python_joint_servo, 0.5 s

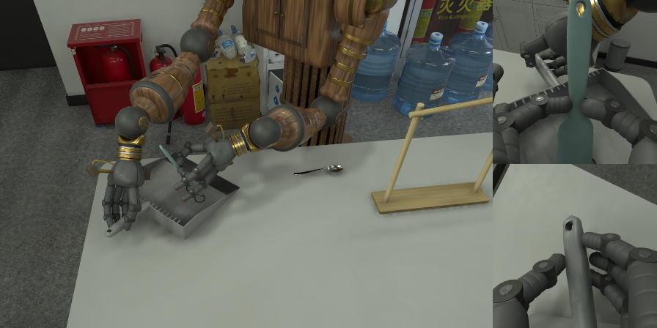R joints 60 -18 29 5 -48 109, 847 60 804, 60 36 -72, 1 -89 -45, 23, tips 0 -18 145, 23 16 146, 0 23 146, -23 16 146. L joints 12 -6 105 38 -54 50, 682 81 864, 80 -54 -25, -56 -83 1, 7, tips 0 15 129, 23 -78 145, 0 -10 131, -23 -78 145. Torso joints 629. Camera 1145 685 1584, -56 -46 -69, -63 78 -1
right.servo_j([1.050, -0.321, 0.510, 0.094, -0.844, 1.899])
right.gripper.move(0.023)
right.move_thumb(0.000, -0.018, 0.145)
right.move_index(0.023, 0.016, 0.146)
right.move_middle(0.000, 0.023, 0.146)
right.move_ring(-0.023, 0.016, 0.146)
left.servo_j([0.211, -0.098, 1.825, 0.663, -0.939, 0.879])
left.gripper.move(0.007)
left.move_thumb(0.000, 0.015, 0.129)
left.move_index(0.023, -0.078, 0.145)
left.move_middle(0.000, -0.010, 0.131)
left.move_ring(-0.023, -0.078, 0.145)
torso.move(0.629)

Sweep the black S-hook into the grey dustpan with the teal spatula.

right.servo_j([1.059, -0.320, 0.496, 0.100, -0.839, 1.897])
right.gripper.move(0.008)
right.move_thumb(0.000, -0.012, 0.143)
right.move_index(0.023, 0.012, 0.145)
right.move_middle(0.000, 0.019, 0.145)
right.move_ring(-0.023, 0.013, 0.145)
left.servo_j([0.264, -0.076, 1.944, 0.519, -1.172, 1.046])
left.gripper.move(0.000)
left.move_thumb(0.000, 0.006, 0.123)
left.move_index(0.023, -0.079, 0.144)
left.move_middle(0.000, 0.002, 0.125)
